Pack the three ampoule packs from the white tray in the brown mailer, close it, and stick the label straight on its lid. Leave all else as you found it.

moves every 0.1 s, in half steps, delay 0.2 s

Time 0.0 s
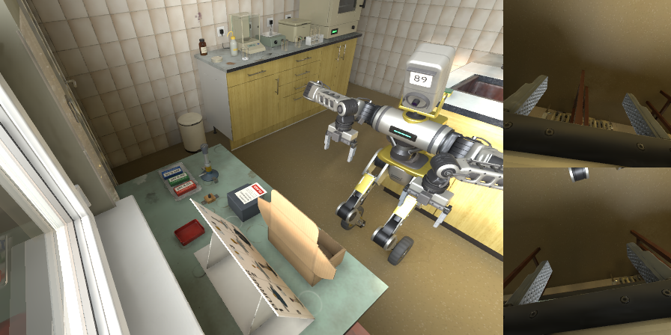C539 R585665471500600500562500421110e567622540 L635676394500600500561500421110e706632382

hold
R500494500 L500494500
R500480500e500482500 L500480500e500482500
R500464500e500464500 L500464500e500464500
R500454500e500456500 L500454500e500456500
R500452500e501456498 L500452500e500456500
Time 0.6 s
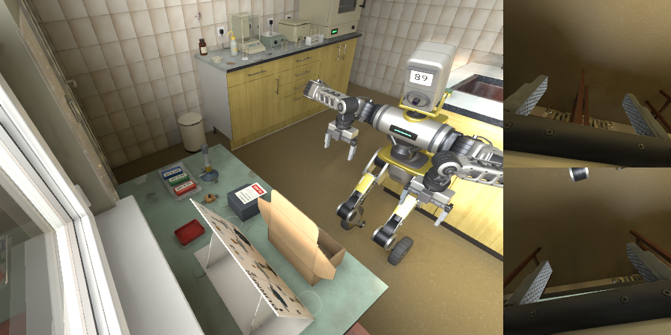C539 R585661471500600500562500421110e567618540 L635672394500600500561500421110e705628382

R500454500e500456500 L500454500e500456500
R500462500e500458500 L500462500e500458500
R500478500e497468501 L500478500e501468498
L500492500
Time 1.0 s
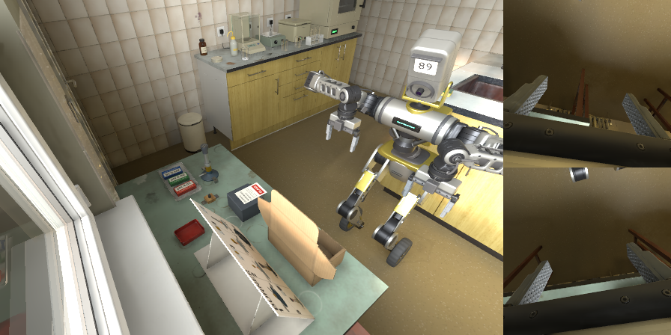C539 R585650471500600500562500421110e568608540 L635662394500600500561500421110e705619382

hold
hold
hold
hold
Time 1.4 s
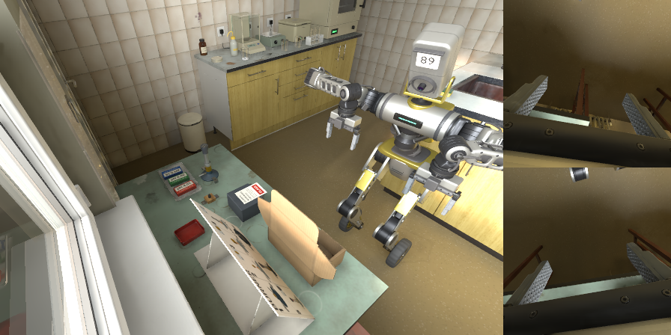C539 R585650471500600500562500421110e567607540 L635661394500600500561500421110e706617382

R487496510502520494500 L474494484492504518461
R472492519506544487500 L447486466481510538460
R461490524506562481500 L429474454473516552460
R453490528508572477500 L417458444466518559468
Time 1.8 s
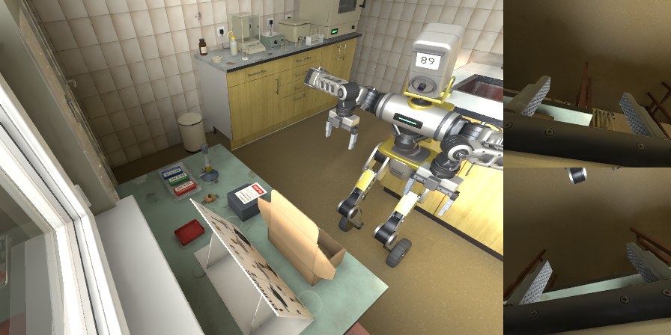C539 R583649473503600501552499415110e567607541 L631660392490599496559502420087e706617382

R450488529504576476500e500508539 L417440444460522561500e528508501
R451486527502576475500e502508545 L422426449455526559500e530508502
R449486526498576475500e503514549 L434412456449526556500e528510501
R448488523494576478500 L444402463446526553500
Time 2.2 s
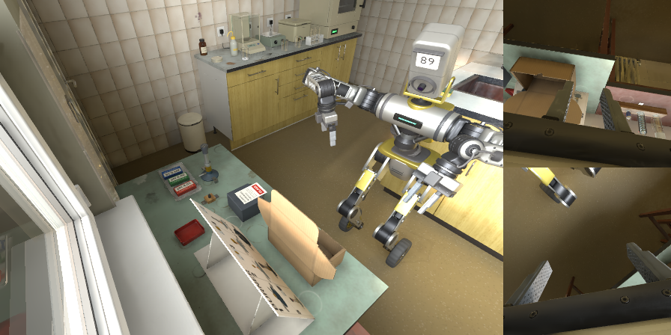C539 R571646479524597497492499400110e567610551 L612647379443577473542500409040e713620382

R447486521490576478500 L456394476444528548500
R446486520487576479500 L464392487441528544500
R443486521484576482500 L474392500439530541500
R441486520481576483500 L482396516438530538500
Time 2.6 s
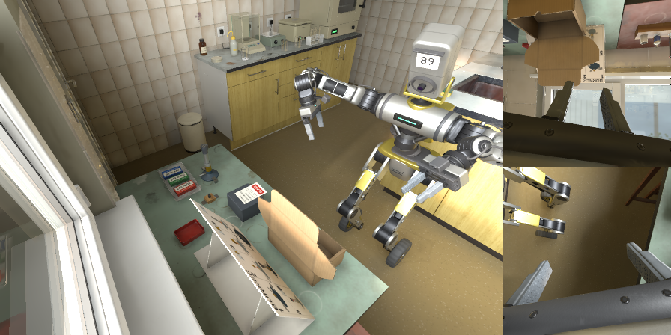C539 R559643484532591473437499422110e568614563 L601624373414536464527473408040e718623382

R441486520480576487500e523520567 L490398533440532537500e520504504
R437484519478578490500 L495404546442536534500
R436484522476578494500 L506408561444542534500
R432486525475576498500 L514414574447546536500
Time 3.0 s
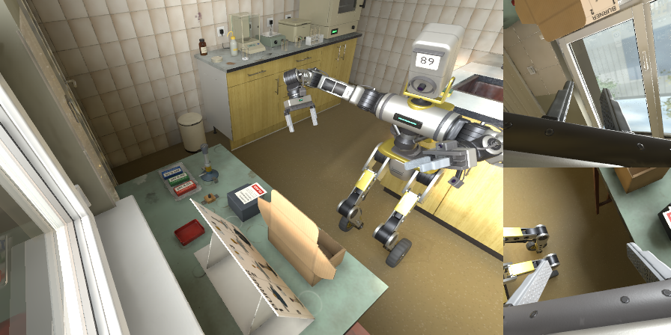C539 R545640489516581444404499471110e573619578 L599602380402497481517438423040e721624383

R432484527475576502500 L527420579451548538500
R432484527476576505500 L537426579449548537500
R431484529475576507500 L542444573444542533500
R429484532477578512500 L540470563440536528500
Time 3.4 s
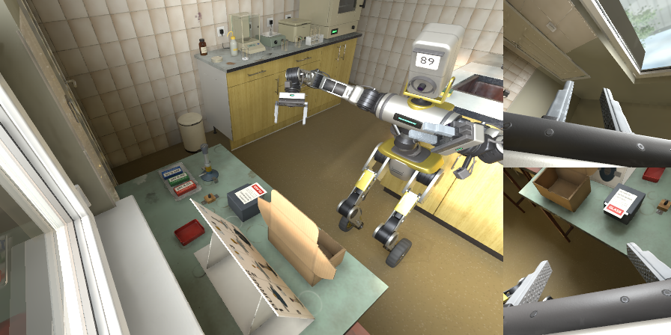C539 R532637494482571431403498523110e577625587 L603586394405472517514418444040e724620384

R429484537480578515500 L535496550433530523500
R430484540482576516500 L531516540428524519500
R432484542486576518500 L527536529426520514500
R434484541487574520500e483476475 L522552518426520509500
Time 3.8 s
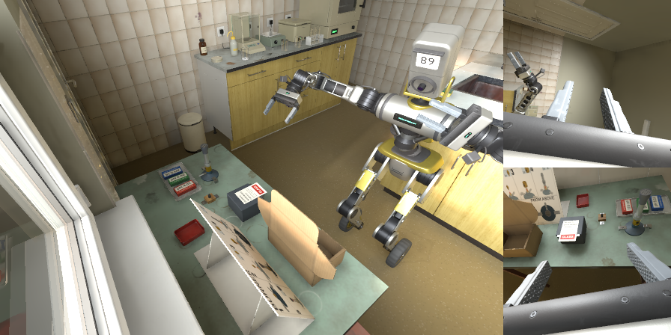C539 R517633501438556444432498574110e581629592 L611581407420473554522404485040e724615385

R448484534489562519500 L523566501425520502500
R464486528494546515500 L525574487425518498500
R479494517497526507500 L529580469425518491500
L533584453427520483500
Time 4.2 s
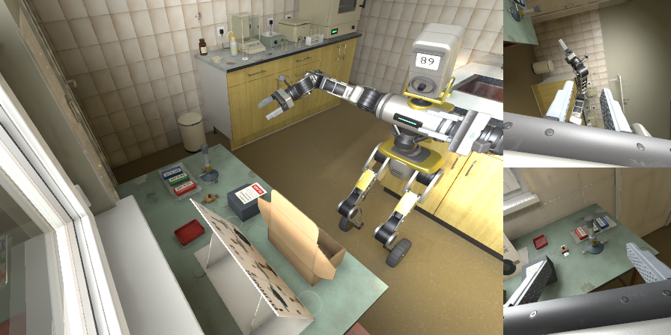C539 R503630510410540481479500598110e577625586 L618595409432512572529414542040e722611386

R499500502500502500500 L543578440432520477500e483468510
L551570433439518474500
L545552441454514476500
R501500498 L534534456469510480500
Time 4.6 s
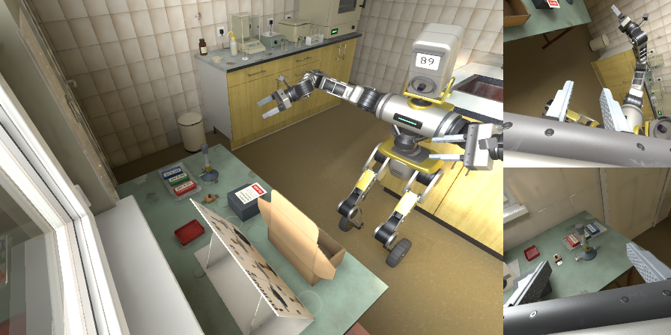C539 R502630511409539485484500599110e577624586 L625611398445553565527438573040e719607387

L518516478483506488500
hold
hold
hold
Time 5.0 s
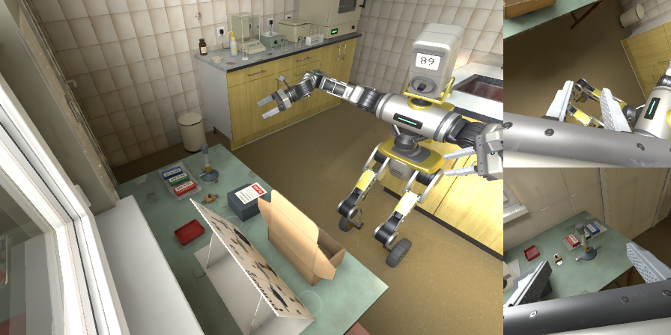C539 R502630511409539485484500599110e577624585 L632617390457571556525450583040e716604388

hold
hold
L497502501
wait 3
B500500497
B500500488
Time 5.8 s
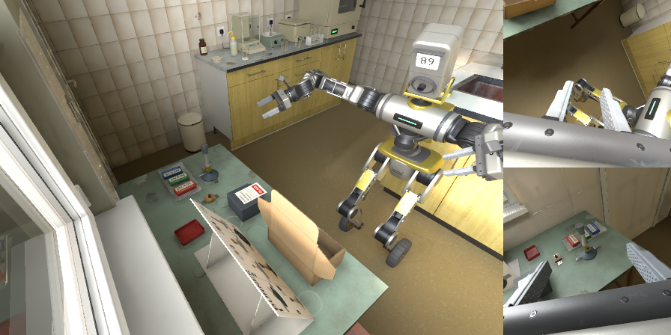C539 R502630511409539485484500599110e577624585 L631617390457571556525450583040e716604388

B500500476
R498500504 L499498502 B500500464
B500500453
L497500501 B500500443
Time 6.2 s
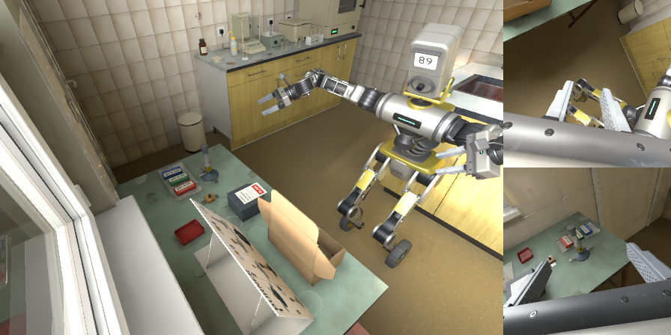C539 R503630523408539491490500600110e582624592 L623617394461571559531450581040e708604386

R501500503 L497500501 B500500436
B500500431
B500500427
B500500425
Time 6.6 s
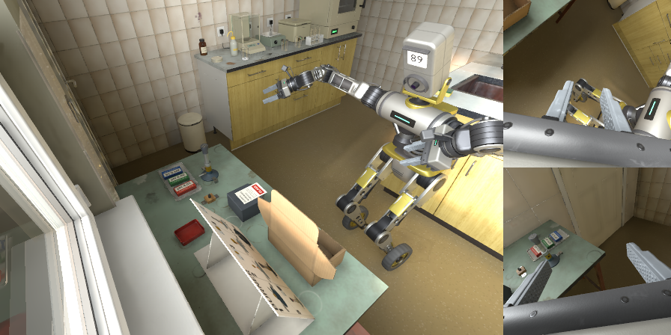C539 R510630557408539509510500600110e601624610 L603617407473571565546450573040e684604383

B500500426
B500500430
B500500435
B500500442
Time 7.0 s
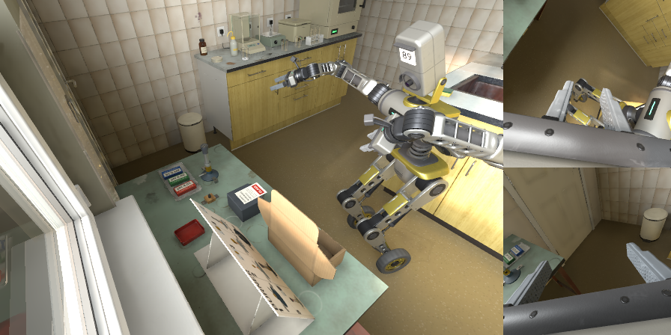C539 R524630590412539527529500596110e621624622 L584617424487571569560450563040e663603384

B500500451
R498500499 B500500461
L501500498 B500500472
R499500497 B500500485
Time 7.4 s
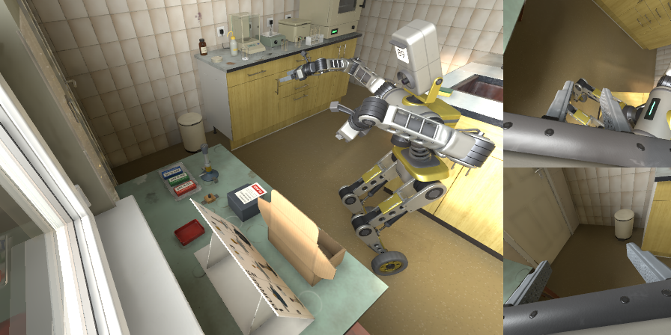C539 R541630616418539541545500589110e643624631 L572617442499571570570450552040e641603389

R497500497 L502500496 B502500496
B507500501
B515500501
B524500500
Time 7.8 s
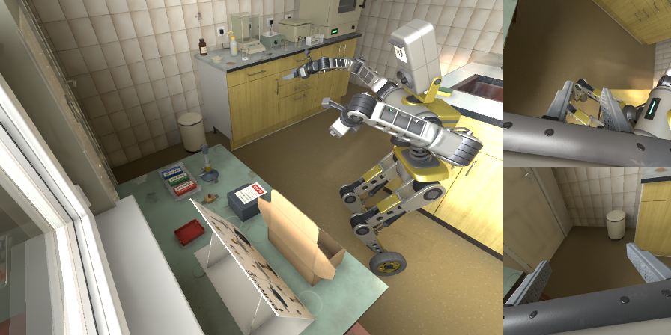C539 R544629620420539545549500587110e648624632 L569617445501571571572450549040e634604391

L497502501 B532500499
B540500499
B547500499
B552500499
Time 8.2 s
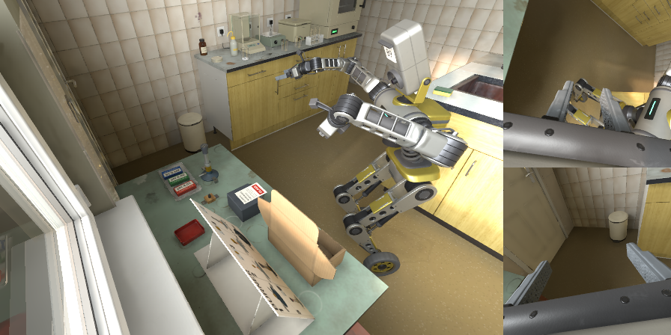C539 R533630621420539545549500587110e639624632 L558617446501571571572450549040e625604391

B557500500
B562500500
B565500499
B567500499
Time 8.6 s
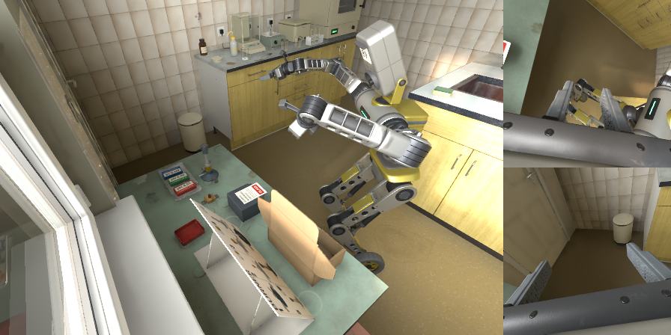C539 R505630621420539545549500587110e609624633 L530617446501571571572450549040e594604392

B568500499
B568500499
B567500499
B565500500
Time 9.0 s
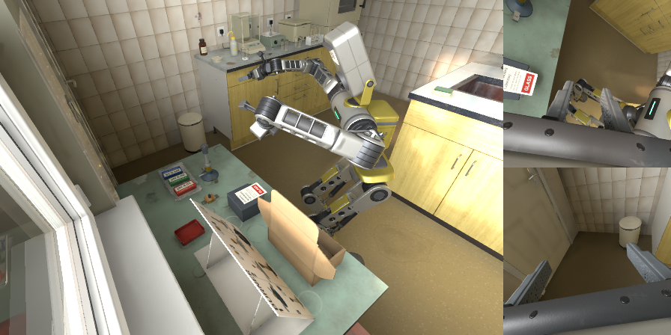C539 R478630622420539545549500587110e587624633 L503617447502571571572450548040e571604392

B562500500
B558500499
B553500499
B547500500
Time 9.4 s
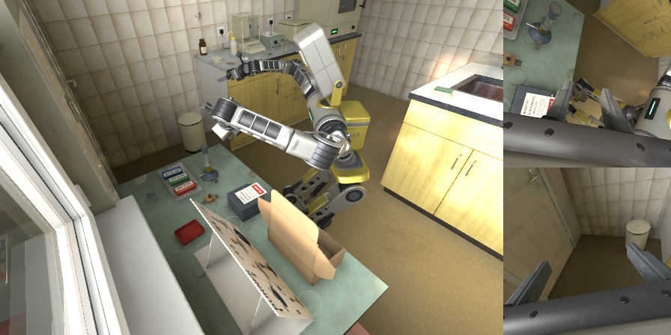C539 R447630623420539545549500587110e551624634 L471617448502571571572450548040e535604393

B541500500
B534500499
B526500499
B517500500
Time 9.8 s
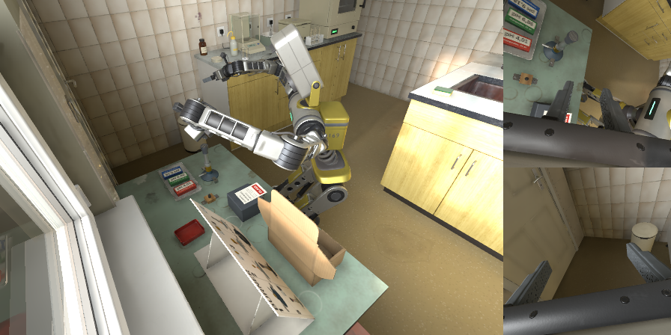C539 R428630624420539546550500587110e533624635 L452617449502571571572450548040e516604394

B508500500
B502500502
B500500508
B500500517
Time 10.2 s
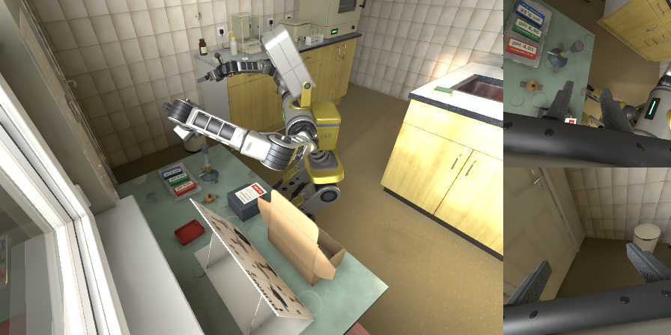C539 R423630624420539546550500587110e528624635 L447617449502571571572450548040e512604394

R501500498 B500500527
R499500497 L501500498 B500500535
B500500543
R499500497 B501500550
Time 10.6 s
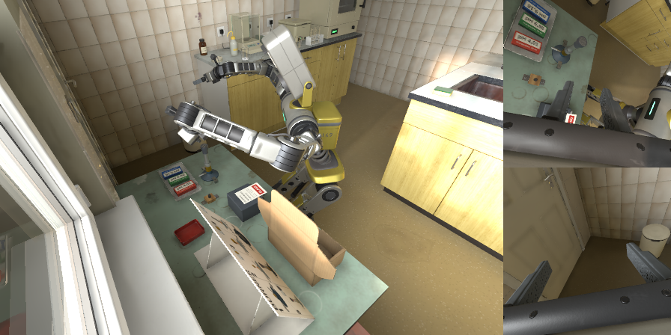C539 R417630615417539540544500590110e522624633 L451617442497571570569450553040e517604392

L501500498 B501500557
B500500563
B500500568
B500500573
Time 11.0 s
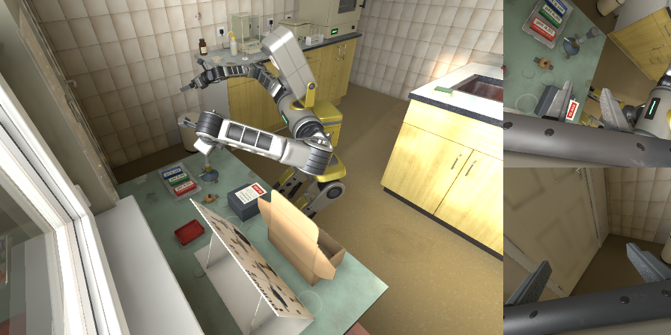C539 R400630590412539526529500596110e503624626 L463617425486571569559450563040e536604387

R498500499 L500500500500498500500 B500500576
B500500578
B500500579
B500500579
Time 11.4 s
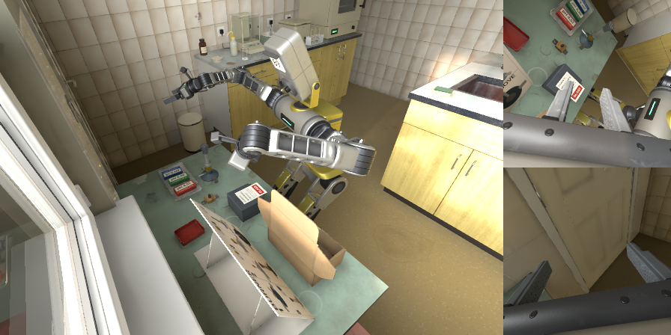C539 R386630552408539506506500600110e478624611 L485617406470571564543450575040e563604385

B500500578
B500500576
B500500573
B500500570
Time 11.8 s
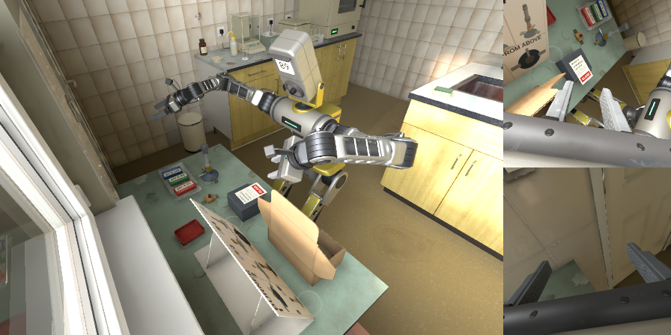C539 R380630504410539481479500598110e450624582 L515617390454571553521450584040e600604392

B500500565
B500500559
B500500552
B500500545
